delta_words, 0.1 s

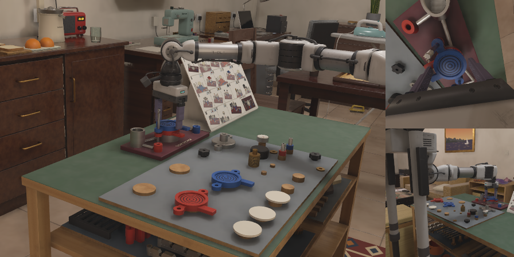R -51 424 1380, 0 100 0, -70 0 71, 86. Base. Camera 497, 2 31 95, 100 -6 0

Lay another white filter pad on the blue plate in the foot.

R right 11 up 23 near 17 tipaway 0 close 14
